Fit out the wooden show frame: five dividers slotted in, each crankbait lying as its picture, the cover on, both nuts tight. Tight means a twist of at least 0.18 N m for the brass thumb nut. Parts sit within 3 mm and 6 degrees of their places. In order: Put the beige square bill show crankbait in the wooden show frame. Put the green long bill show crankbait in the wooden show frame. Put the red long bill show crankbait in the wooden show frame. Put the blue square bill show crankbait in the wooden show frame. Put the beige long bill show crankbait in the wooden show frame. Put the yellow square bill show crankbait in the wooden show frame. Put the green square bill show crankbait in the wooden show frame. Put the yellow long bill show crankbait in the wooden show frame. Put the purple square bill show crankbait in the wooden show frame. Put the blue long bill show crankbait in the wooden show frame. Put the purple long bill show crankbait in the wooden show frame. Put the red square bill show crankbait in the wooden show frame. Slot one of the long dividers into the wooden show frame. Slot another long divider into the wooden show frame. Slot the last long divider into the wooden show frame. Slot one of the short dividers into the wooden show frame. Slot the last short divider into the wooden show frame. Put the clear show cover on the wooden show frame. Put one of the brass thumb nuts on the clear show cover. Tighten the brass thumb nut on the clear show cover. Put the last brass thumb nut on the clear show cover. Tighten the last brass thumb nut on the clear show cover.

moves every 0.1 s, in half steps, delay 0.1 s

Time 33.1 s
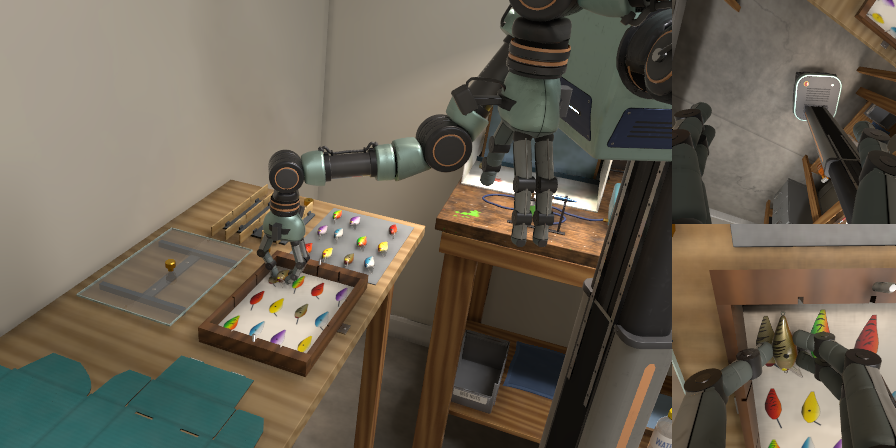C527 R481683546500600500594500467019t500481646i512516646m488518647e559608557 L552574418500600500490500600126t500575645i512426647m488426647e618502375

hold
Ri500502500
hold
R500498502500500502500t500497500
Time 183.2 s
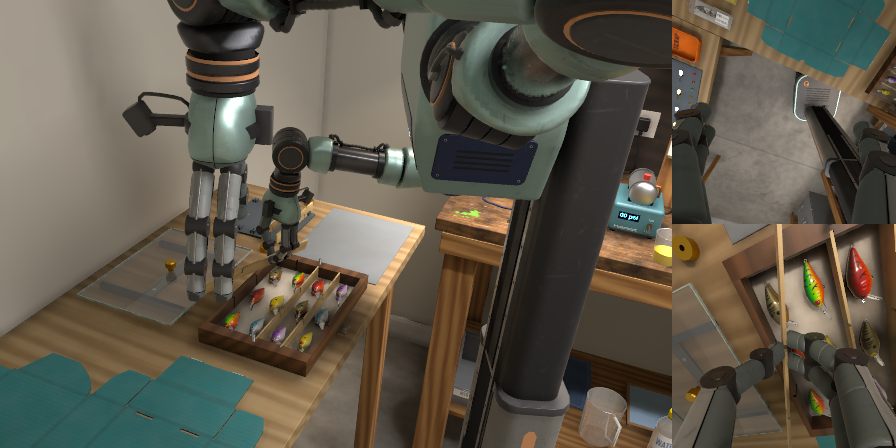C527 R477668539488599504580512441000t500494645i512508646m488508646e563614544 L478574385500600500503500600126t500575645i512426647m488426647e537502334

R513516468500462502500
R507526484500480502500
R503518497
R502506502
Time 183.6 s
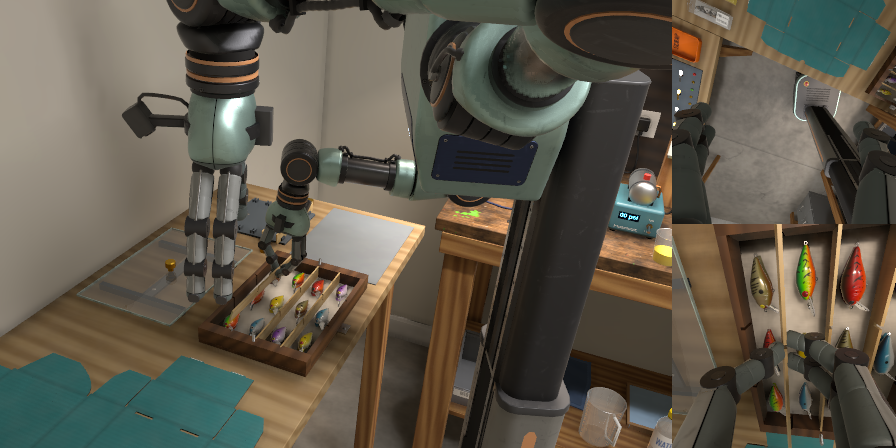C527 R480672532485599502592514463000t500494645i512508646m488508646e568615534 L478574385500600500503500600126t500575645i512426647m488426647e537502334

R502500502
hold
R502500500
R502506500502500500500t500524486i500480490
R502512502
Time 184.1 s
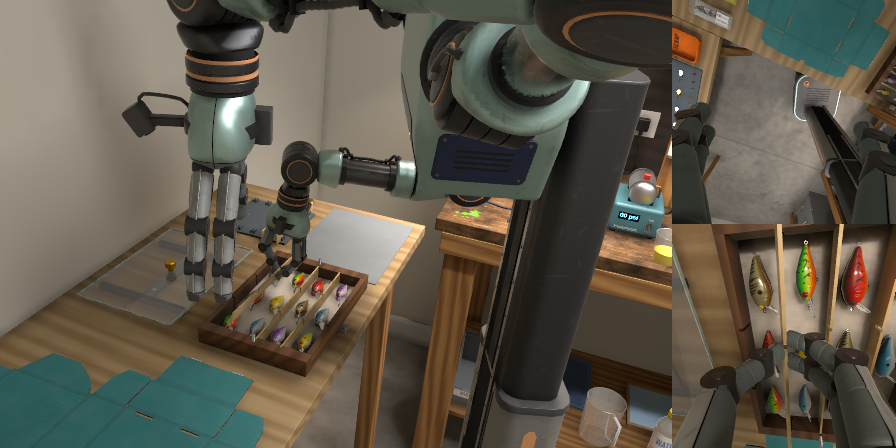C527 R480672532485599502592514463000t500494645i512508646m488508646e568615534 L478574385500600500503500600126t500575645i512426647m488426647e537502334

R502512502
R504508501
R506504501
R506502501
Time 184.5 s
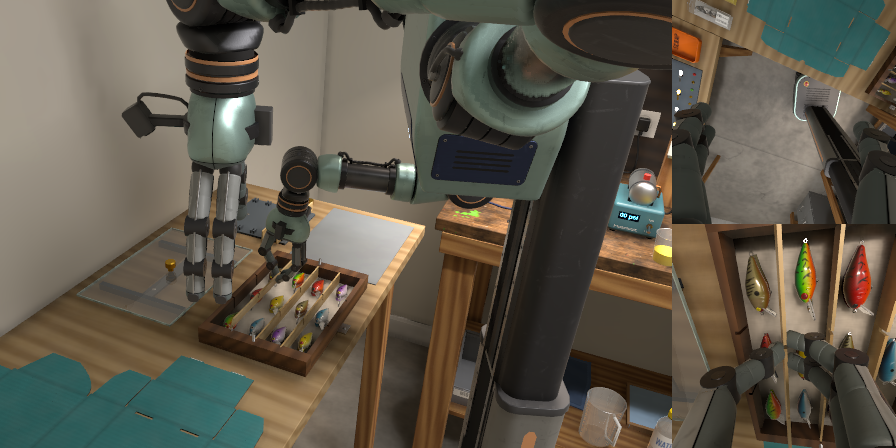C527 R480675532486599503592514463000t500494645i512508646m488508646e568615532 L478574385500600500503500600126t500575645i512426647m488426647e537502334

R503502503
R501502504502500500500
R499502504504500499500
R500502502504500499500
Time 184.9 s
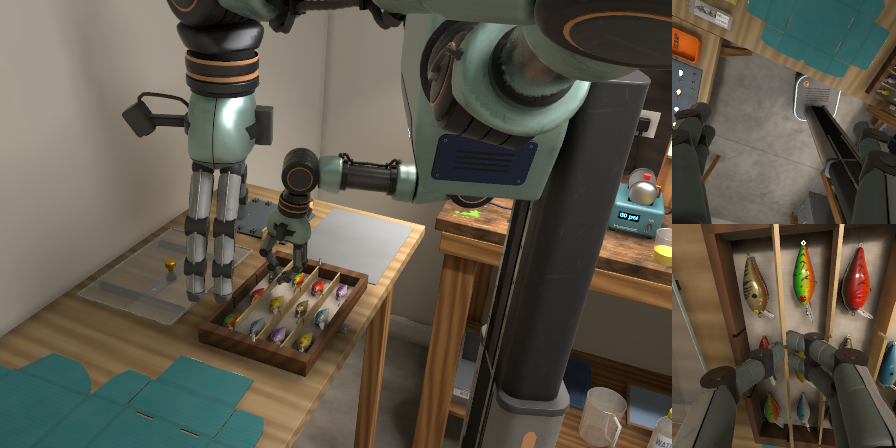C527 R481675533486599503592515463000t500494645i512507646m488508646e568615532 L478574385500600500503500600126t500575645i512426647m488426647e537502334

R502502500503500497500
R504502499501500494500
R500504502494500483500
R495506503488500472500
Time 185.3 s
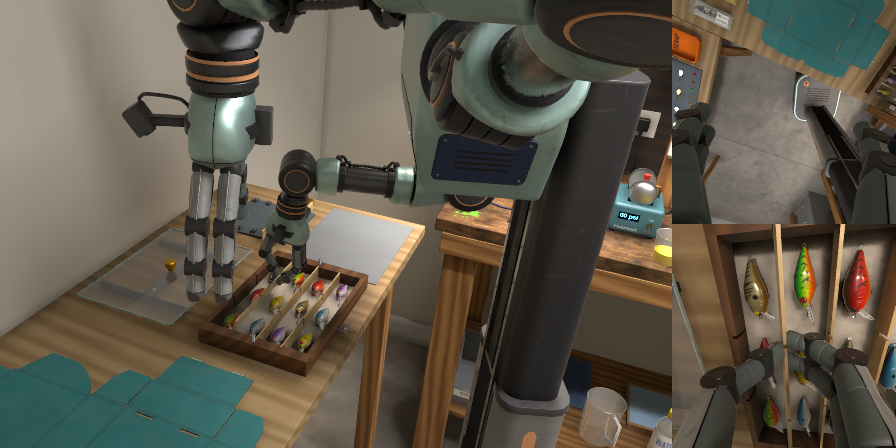C527 R480676533488599506592513463000t500494645i512507646m488507646e567616530 L478574385500600500503500600126t500575645i512426647m488426647e537502334

R491508504485500470500
R491510506488500472500
R495504505492502483500
R500498502
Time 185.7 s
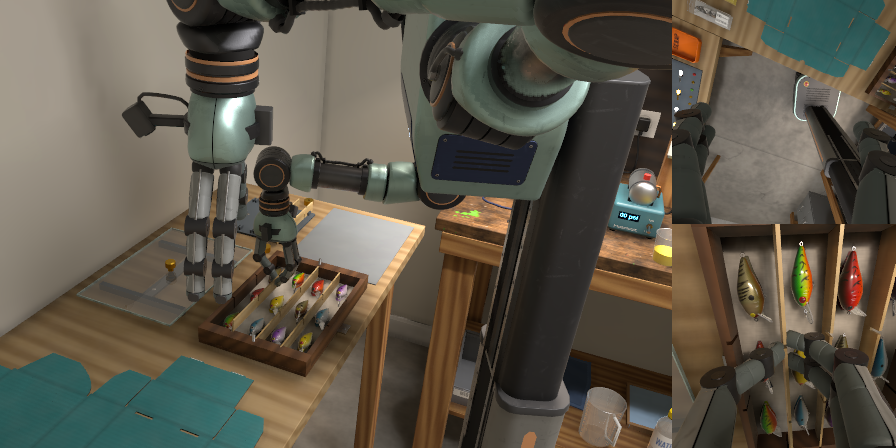C527 R479677533508600497593491463000t500494645i512508646m488508646e554618536 L478574385500600500503500600126t500575645i512426647m488426647e537502334

R504498499500500500500
hold
hold
hold
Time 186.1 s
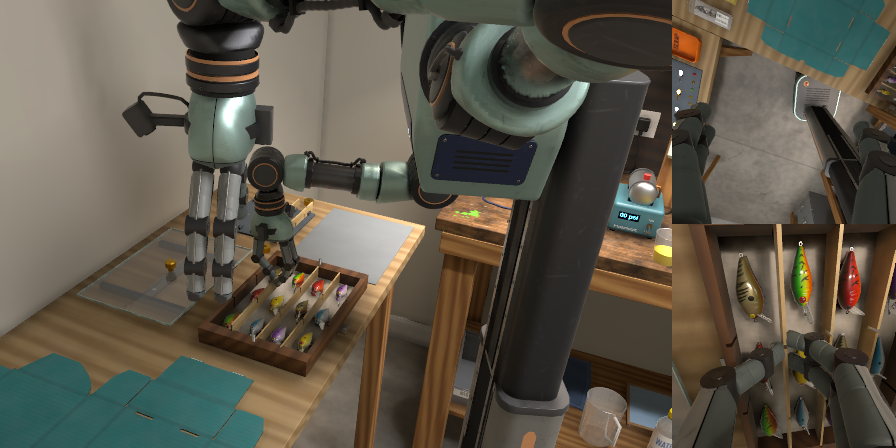C527 R479677533510599496592489463000t500494645i512508646m488508646e552618536 L478574385500600500503500600126t500575645i512426647m488426647e537502334

hold
hold
R502500502
hold
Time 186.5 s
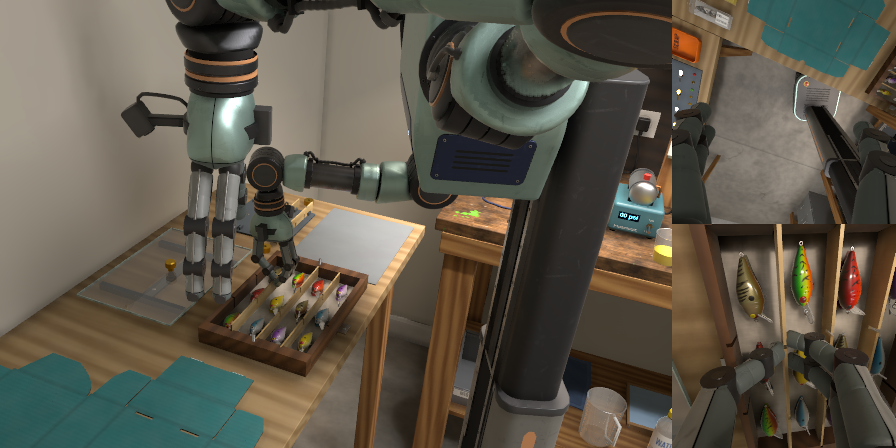C527 R479677533511599496592489463000t500494645i512508646m488508646e552618536 L478574385500600500503500600126t500575645i512426647m488426647e537502334

hold
hold
R500506502
R502514502
R502518502
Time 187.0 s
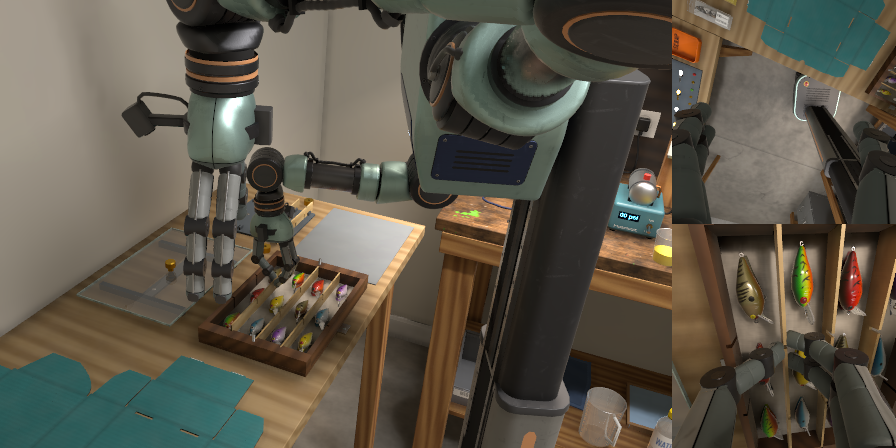C527 R479678533511599496592489463000t500494645i512508646m488508646e552618536 L478574385500600500503500600126t500575645i512426647m488426647e537502334

R502518502
hold
R502502500
hold
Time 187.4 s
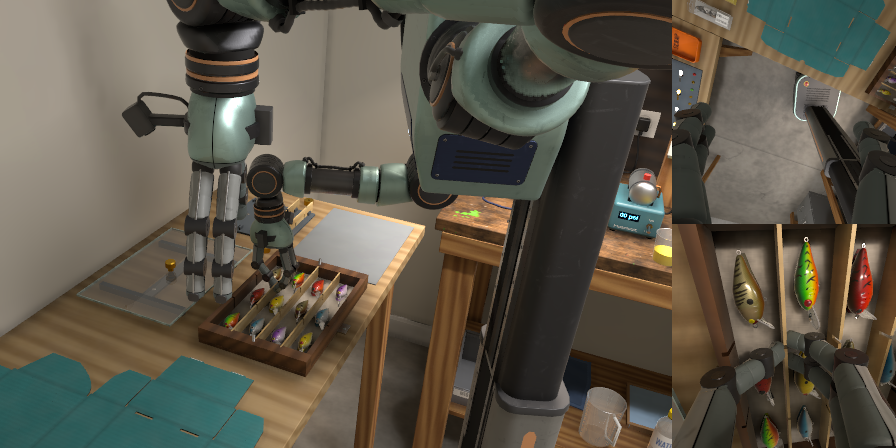C527 R479681533511599496592489463000t500494645i512508646m488508646e552618536 L478574385500600500503500600126t500575645i512426647m488426647e537502334

hold
R502500502t500512494i500489495m500489495
R502498502t500499500i500499500m500499500
R502496502t500499500i500501500m500501500
R502494502t500498500i500503500m500503500
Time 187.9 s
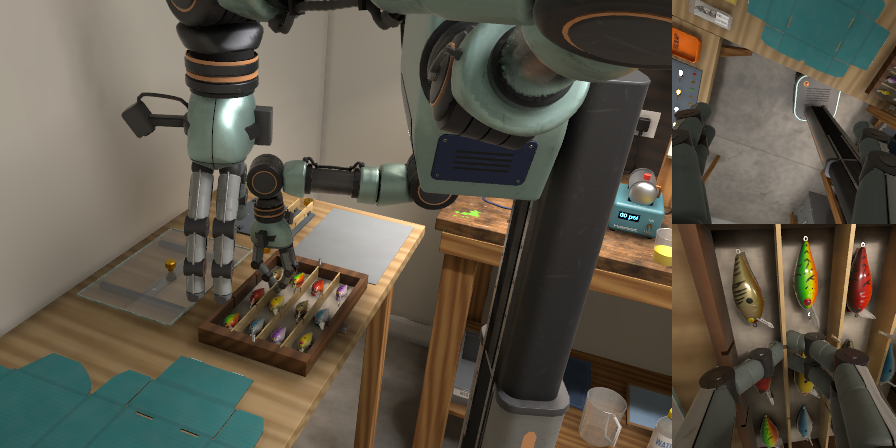C527 R479681533510599496592489463000t500492645i512508646m488508647e552618535 L478574385500600500503500600126t500575645i512426647m488426647e537502334

R502490502t500497500i500504500m500504500
R502486502t500494500i500506500m500506500
R502482502t500494500m500504500
R502482502i500502500
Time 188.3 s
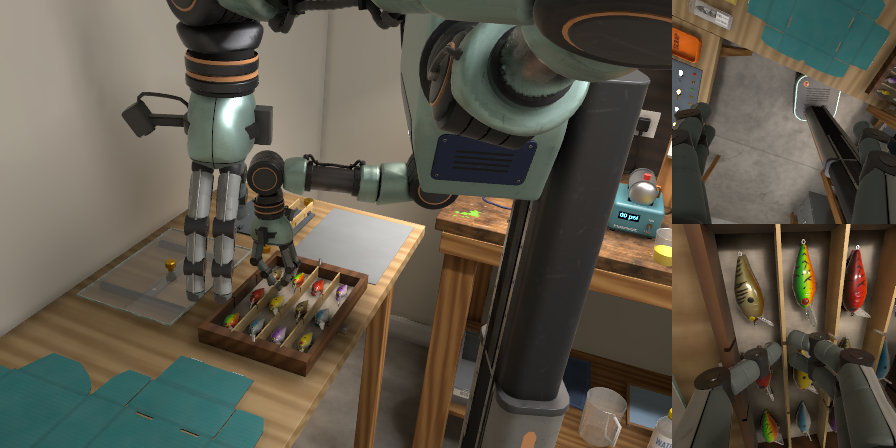C527 R479679533510599496592489463008t500488646i512513646m488513647e552618536 L478574385500600500503500600126t500575645i512426647m488426647e537502334

R502488502
hold
hold
hold
R502480502500502500500
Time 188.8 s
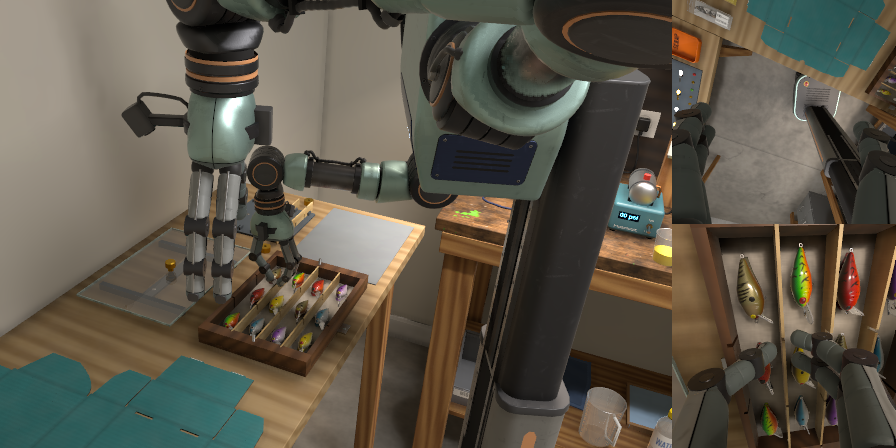C527 R479677533510599496592489463012t500485646i512514646m488514647e552618536 L478574385500600500503500600126t500575645i512426647m488426647e537502334

R501464506500508500500
R501470522500526500500
R501488541498546500500
R500498557498564500500
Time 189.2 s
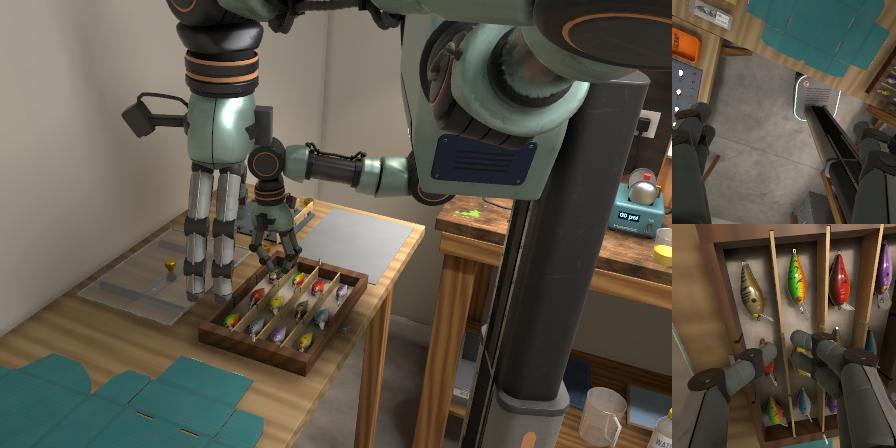C527 R479672535510599495589489455012t500485646i512514646m488514647e552617540 L478574385500600500503500600126t500575645i512426647m488426647e537502334

R499500570500578500500
R500500574500586500500
R500498576500592500500
R500498576500592500500
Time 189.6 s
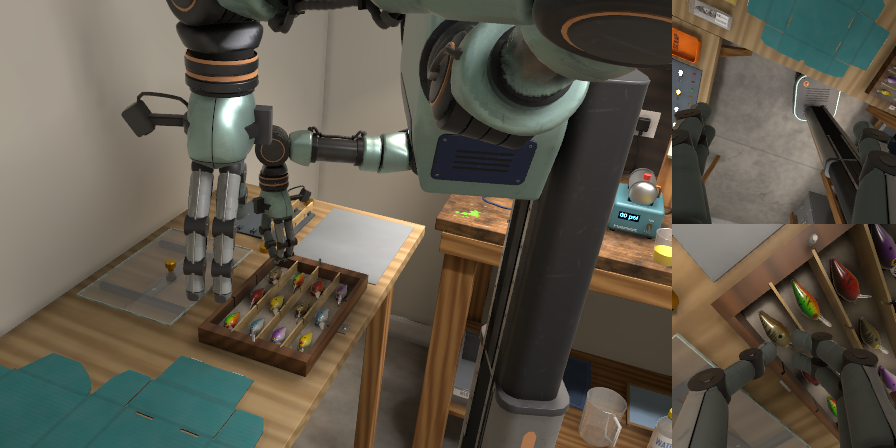C527 R478672549506599490552489415012t500485646i512514646m488514647e554610560 L478574385500600500503500600126t500575645i512426647m488426647e537502334

R500498576500594500500
R500498574500594502500
R498498576500594502500
R500498574500590500500
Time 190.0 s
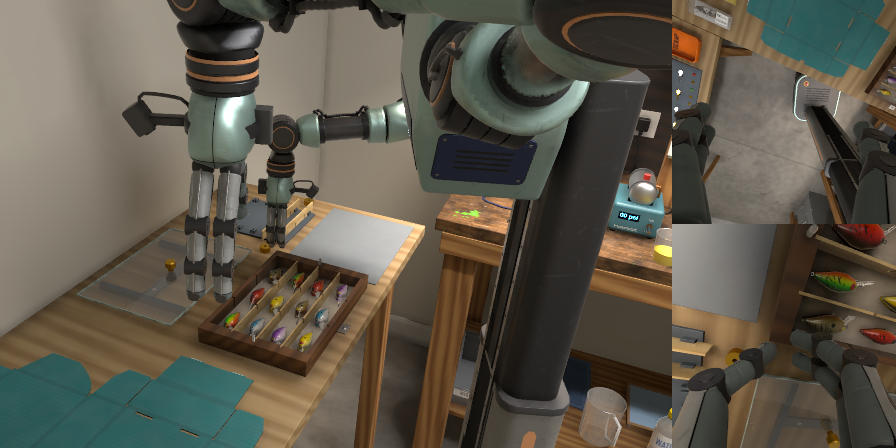C527 R477672565498599489486489402012t500485646i512514646m488514647e556598578 L478574385500600500503500600126t500575645i512426647m488426647e537502334

R500498574500590500500
R500500574500592502500
R500498574500592502500
R500498574500592500500
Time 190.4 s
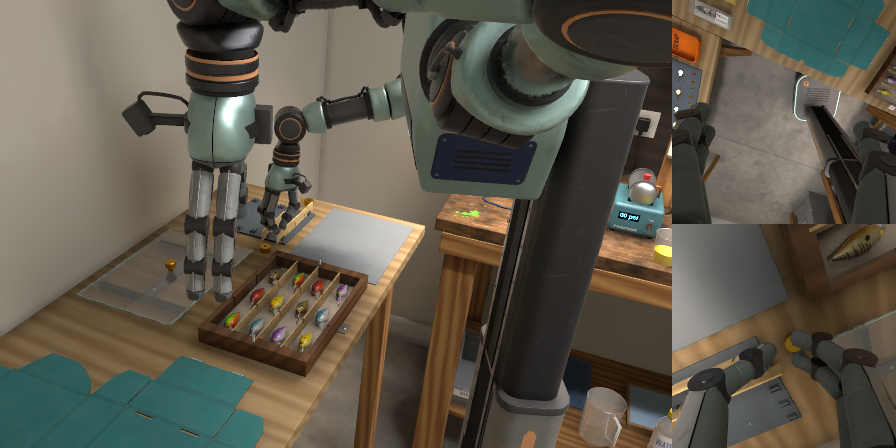C527 R476672582491599492427488433012t500485646i512514646m488514647e556587588 L478574385500600500503500600126t500575645i512426647m488426647e537502334

R499498572500590500500
R499498570500590500500
R498498564500582502500
R498498556502570502500
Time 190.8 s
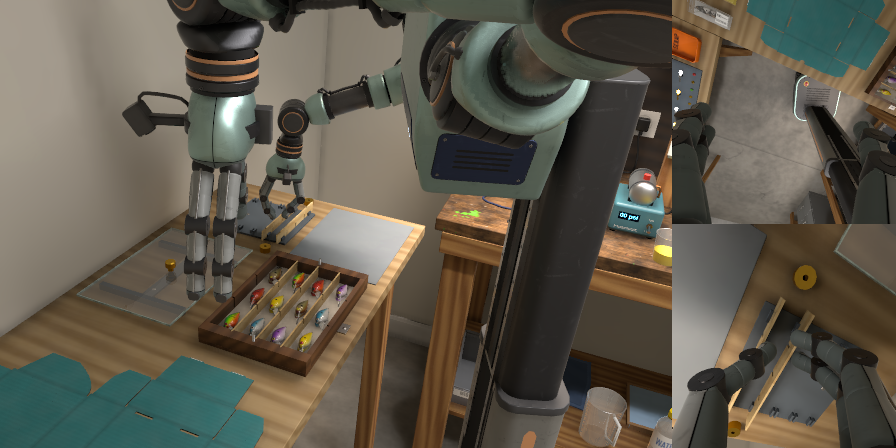C527 R475672597489599499401489493012t500485646i512514646m488514647e554581592 L478574385500600500503500600126t500575645i512426647m488426647e537502334

R499500543502554500500
R502510526500534500500
R503518512500518500500
R503514503500508500500
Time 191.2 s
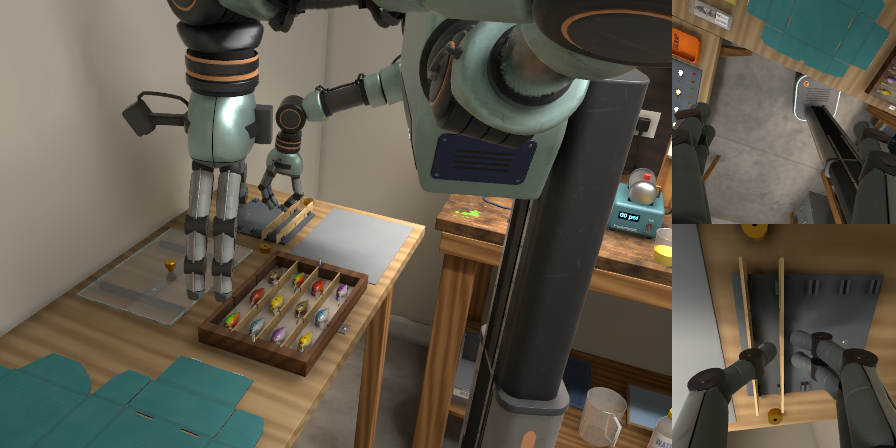C527 R474673607489599504407488534012t500485646i512514646m488514647e552582592 L478574385500600500503500600126t500575645i512426647m488426647e537502334

hold
hold
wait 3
R503498497
hold
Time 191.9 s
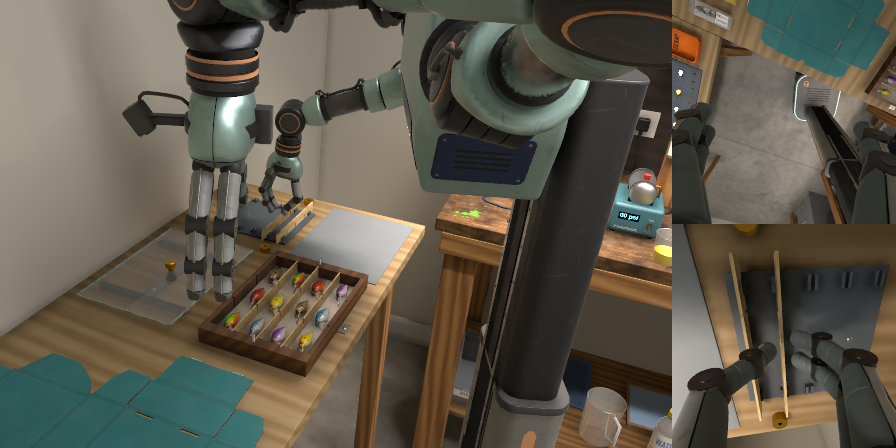C527 R474675608489599504408488537012t500485646i512514646m488514647e551584590 L478574385500600500503500600126t500575645i512426647m488426647e537502334

hold
hold
R499512496
R496528493
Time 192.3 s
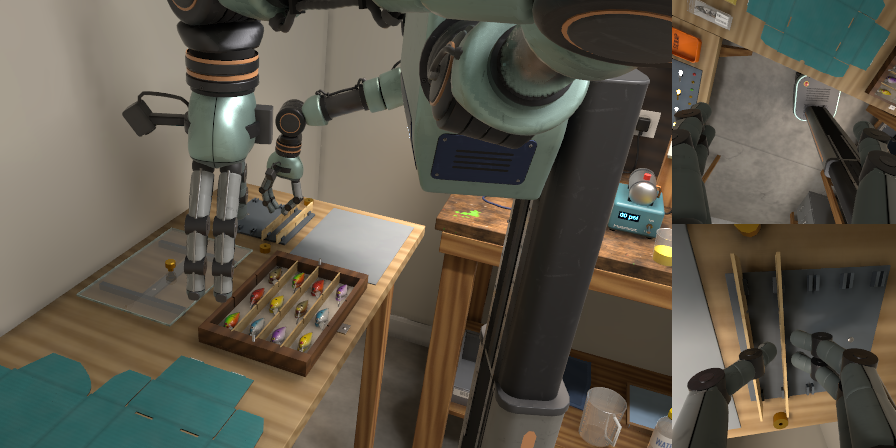C527 R474675608489599504408488537012t500485646i512514646m488514647e551584590 L478574385500600500503500600126t500575645i512426647m488426647e537502334

R496530493
R499520496
hold
hold
